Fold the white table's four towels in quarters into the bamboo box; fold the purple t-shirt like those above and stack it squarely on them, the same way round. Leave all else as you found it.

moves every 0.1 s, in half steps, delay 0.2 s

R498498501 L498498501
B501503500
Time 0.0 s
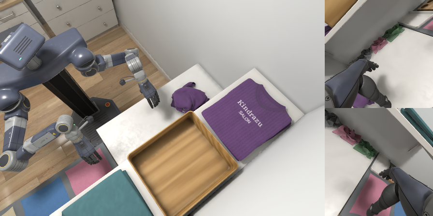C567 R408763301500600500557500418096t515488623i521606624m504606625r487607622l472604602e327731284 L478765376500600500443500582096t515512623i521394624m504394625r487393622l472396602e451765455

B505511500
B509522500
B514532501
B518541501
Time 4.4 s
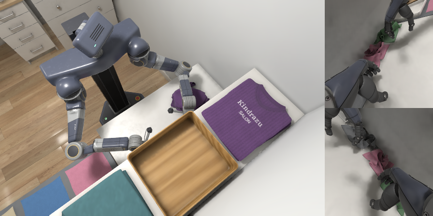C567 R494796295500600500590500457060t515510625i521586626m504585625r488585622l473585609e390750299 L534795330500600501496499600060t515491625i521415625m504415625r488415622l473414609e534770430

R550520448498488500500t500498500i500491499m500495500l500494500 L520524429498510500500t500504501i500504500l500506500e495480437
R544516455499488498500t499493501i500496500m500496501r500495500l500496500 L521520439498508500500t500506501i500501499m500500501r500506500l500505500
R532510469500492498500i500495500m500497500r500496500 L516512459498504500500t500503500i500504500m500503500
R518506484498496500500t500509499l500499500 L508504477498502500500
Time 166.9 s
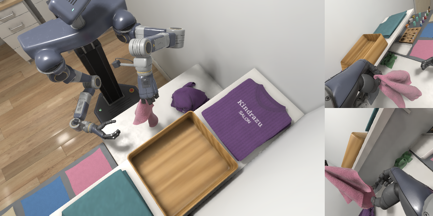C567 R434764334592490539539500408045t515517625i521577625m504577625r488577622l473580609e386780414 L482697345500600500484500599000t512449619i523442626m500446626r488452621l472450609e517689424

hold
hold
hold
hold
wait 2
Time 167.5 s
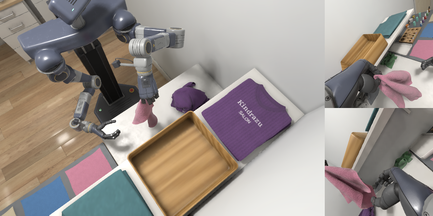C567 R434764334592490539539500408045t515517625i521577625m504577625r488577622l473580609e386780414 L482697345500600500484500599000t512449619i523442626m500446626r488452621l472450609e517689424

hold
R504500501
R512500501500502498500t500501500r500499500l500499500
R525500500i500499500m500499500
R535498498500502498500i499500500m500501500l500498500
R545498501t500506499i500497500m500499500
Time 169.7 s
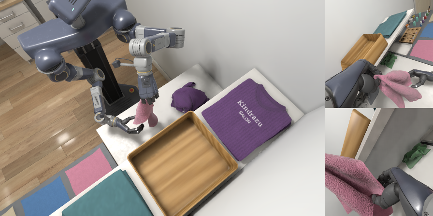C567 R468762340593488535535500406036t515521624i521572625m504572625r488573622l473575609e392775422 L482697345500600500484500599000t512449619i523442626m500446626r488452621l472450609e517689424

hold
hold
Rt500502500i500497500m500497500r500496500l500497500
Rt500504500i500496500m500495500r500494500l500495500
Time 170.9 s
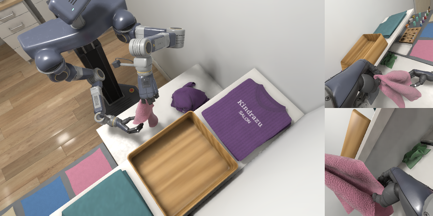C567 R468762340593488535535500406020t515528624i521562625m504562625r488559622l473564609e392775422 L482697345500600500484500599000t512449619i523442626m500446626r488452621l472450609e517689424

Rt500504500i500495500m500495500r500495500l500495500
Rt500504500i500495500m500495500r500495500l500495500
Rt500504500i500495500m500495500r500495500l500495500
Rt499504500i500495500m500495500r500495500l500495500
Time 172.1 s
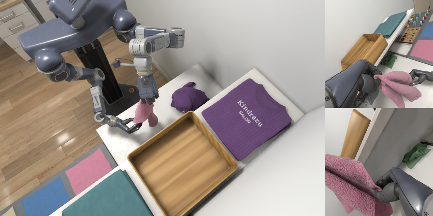C567 R468762340593488535535500406000t515535625i522551626m503549626r488547622l472549609e392775422 L482697345500600500484500599000t512449619i523442626m500446626r488452621l472450609e517689424

Rm502485491
Ri496474486
Rt507545473
hold
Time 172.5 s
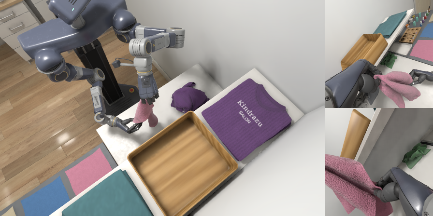C567 R468762340593488535535500406000t515537625i522550626m503549626r488547622l472549609e392775422 L482697345500600500484500599000t512449619i523442626m500446626r488452621l472450609e517689424

hold
hold
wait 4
Re491506496
Re466518488
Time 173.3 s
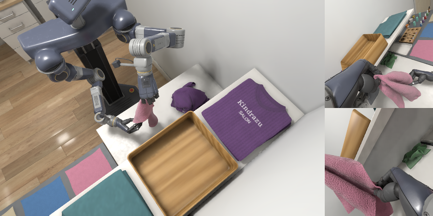C567 R468762340593488535535500406000t515537625i521550626m503549626r488547622l472549609e392775422 L482697345500600500484500599000t512449619i523442626m500446626r488452621l472450609e517689424

Re447526481
Re442524476
Re445522474
Re447518473
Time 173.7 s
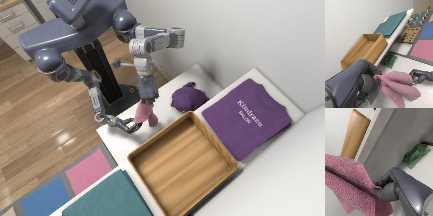C567 R468762340593488535535500407000t515537625i521550626m503549626r488547622l472549609e382780418 L482697345500600500484500599000t512449619i523442626m500446626r488452621l472450609e517689424

Re453514472 L498500501
R496498499498500501500
R493494496495498503500 L500500502
R483490492492496506500 L503502503
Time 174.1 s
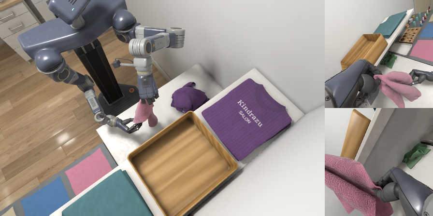C567 R468762340593489535535500407000t515537625i521550626m503549626r488547622l472549609e373783413 L482698345500600500484500599000t512449619i523442626m500446626r488452621l472450609e517689424

R478486490489494510500 L505504503498502501500
R472480487486494513500 L506506501
R471478485482492514500 L508508502498502500500
R471474483482490514500 L508508502498504500500
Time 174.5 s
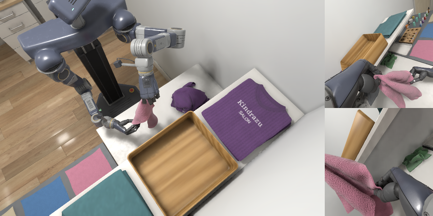C567 R464760337592498539539495408000t515537625i521550626m503549626r488547622l472549609e369784406 L483699346500600499485501599000t512449619i523442626m500446626r488452621l472450609e518691425

R473474485482492514500 L507508504498504500500
R475474486482492514500 L507508504
R477474486482492514500 L507508504498502500500
R477472486482492514500 L508508502498502500500
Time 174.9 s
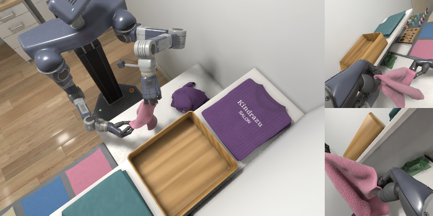C567 R458755334588514545546487412000t515538625i521550626m503549626r488547622l472549609e357785390 L485701346500600498487502599000t512449619i523442626m500446626r488452621l472450609e519694427

R478472488484492515500 L508508502498502500500
R480470489484490515500 L508510502498504500500
R484470490482490514500 L507510504498504500500
R485470492482492514500 L507510504498502500500
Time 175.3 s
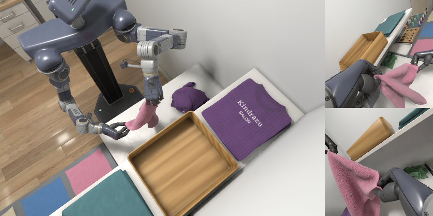C567 R454750330583530547554482418000t515538624i521550626m503548626r488547622l472549609e349781374 L487703346500600496490504599000t512449619i523442626m500446626r488452621l472450609e520696428

R487470495482492514500 L508510502498502501500
R487468495482492514500 L508510502498504501500
R489466493482492514500 L509510504498504500500
R489466493482492516500e479450433 L509510504498502500500
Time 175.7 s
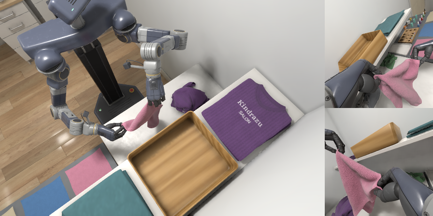C567 R451745329576544547560477424000t515538624i521550626m503548626r488547622l472549609e345775364 L489705346500600495492505600000t512449619i523442626m500446626r488452621l472450609e521699429

R490466491482492516500 L507510504496502499500
R492464492482492514500 L507512504498504500500
R493462494484490515500 L510512502498504500500
R493462494484490515500 L510512502
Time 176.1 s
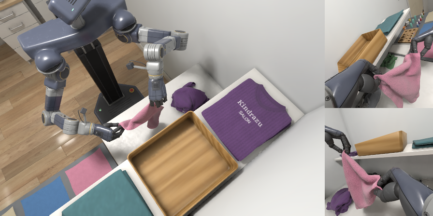C567 R448738326567559544568475431000t515538624i521550626m503548626r488547622l472549609e341765350 L491708346500600493494507600000t512449619i523442626m500446626r488452621l472450609e523702431

R495460495482492514500 L509512504498502501500
R497460495482492514500 L507512504498504501500
R497462495482492514500 L506512501498504500500
R499462496482492514500 L506512501498504500500
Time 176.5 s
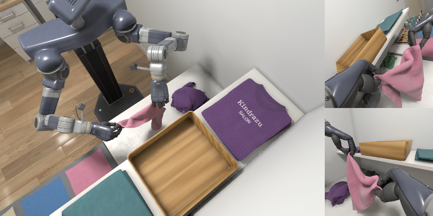C567 R447729324556573539576474440000t515538624i521550626m503548626r488547622l472549609e341750336 L493712346500600491497509600000t512449619i523442626m500446626r488452621l472450609e524707434

R500462498482492514500e507432463 L506512501498504500500
R500462500482492516500e512432466 L504512501496504499500e502510509
R502464500482492516500e517438471 L502512500
R504464501482492514500e518440476 L502512500498504501500
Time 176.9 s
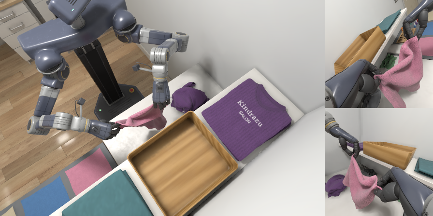C567 R446721323544584531582476449000t515538624i522550626m503548626r488547622l472549609e343735328 L495715346500599490500510599000t512449619i523442626m500446626r488452621l472450609e524710435

R504464501482490514500e520440478 L500512498496504501500
R504464501482490514500 L502510499496504501500
R504462501482492514500 L502510499
R504462499484492515500 L502510499498504500500
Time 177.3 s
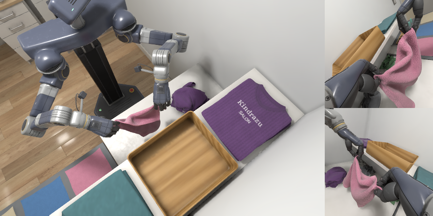C567 R447713322533592522588479458000t515539624i522550626m503548626r488547622l472549609e347722323 L495717345499599487503513599000t512449619i523442626m500446626r488452621l472450609e524713437

R504464501484492517500 L500512500496504499500
R504466501482492516500 L502512500496504501500
R504468501482492514500 L502514500496504501500
R503470503482492514500 L500518500496504499500
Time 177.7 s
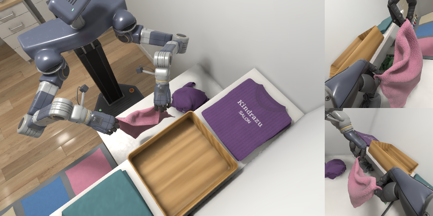C567 R448706321520597511593484466000t515539624i522550626m503548626r488547622l472549609e352709321 L496720344499599485506515599000t512449619i523442626m500446626r488452621l472450609e525716438

R501474502482492514500 L498518500498504500500
R500484502489494510500 L498512501
hold
L500500502498500500500
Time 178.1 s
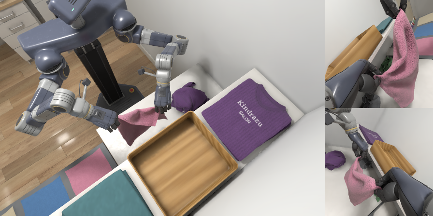C567 R448701321511599500596489472000t515539624i522550626m503548626r488547622l472549609e356702320 L496724344498599484508517598000t512449619i523442626m500446626r488452621l472450609e524719438

hold
hold
hold
hold
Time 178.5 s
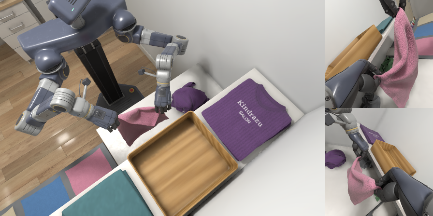C567 R448701321510599500596490473000t515539624i522550626m503548626r488547622l472549609e357700321 L496724344498599483508517598000t512449619i523442626m500446626r488452621l472450609e524720439

R501492504496500501500 L492516498500506500500
R503484505493498504500 L483534494500510500500
R503484505e510478502 L468548486500510500500
R500488502e501486502 L459552482500510500500
